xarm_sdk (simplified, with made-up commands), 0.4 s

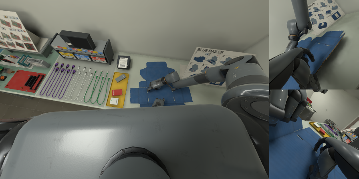R 390 -176 807, -2 16 -99, -9 98 17, 29, tips 18 15 108, 27 77 109, 6 44 75, -13 40 67. L 229 -207 848, 0 -16 -99, -90 44 -7, 24, tips 16 -20 106, 27 -77 109, 6 -44 75, -13 -40 67. Base. Head -3 69. Camera 100 -1 1569, 37 -2 -93, -5 -100 0
right.set_servo_cartesian([389.8, -175.5, 807.2, 170.5, -0.3, -174.7])
right.set_gripper_position(257)
right.move_thumb(17.6, 15.0, 107.7)
right.move_index(26.8, 77.3, 109.1)
right.move_middle(5.6, 43.8, 74.8)
right.move_ring(-13.1, 40.3, 66.7)
left.set_servo_cartesian([228.7, -206.7, 848.3, -176.1, -8.0, -116.4])
left.set_gripper_position(212)
left.move_thumb(15.9, -20.0, 105.7)
left.move_index(26.8, -77.1, 108.6)
left.move_middle(5.6, -43.8, 74.7)
left.move_ring(-13.1, -40.0, 66.7)
base.move(0.0, 0.0, 0.0)
head.move(-2.9, 68.7)

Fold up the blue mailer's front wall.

right.set_servo_cartesian([381.9, -176.8, 791.2, 168.5, -1.1, -175.0])
right.set_gripper_position(298)
right.move_thumb(23.4, 10.4, 110.6)
right.move_index(26.4, 77.1, 108.4)
right.move_middle(5.6, 43.9, 74.3)
right.move_ring(-13.1, 40.2, 66.8)
left.set_servo_cartesian([240.8, -206.3, 851.2, -176.1, -7.7, -116.5])
left.set_gripper_position(213)
left.move_thumb(13.2, -17.7, 105.3)
left.move_index(27.4, -77.1, 108.4)
left.move_middle(5.6, -43.8, 74.3)
left.move_ring(-13.1, -40.0, 66.0)
